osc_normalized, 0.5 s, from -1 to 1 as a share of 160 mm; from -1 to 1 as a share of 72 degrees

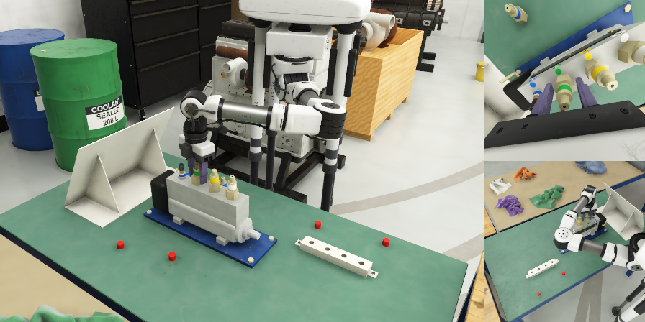R 661 -182 182, 0 0 -100, 52 85 0, 44. Base. Camera 1612 250 809, -83 -26 -48, -30 95 1

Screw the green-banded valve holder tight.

[0.000, 0.000, 0.000, 0.002, -0.001, 0.801, 0.20, 0.000, 0.000, 0.000]
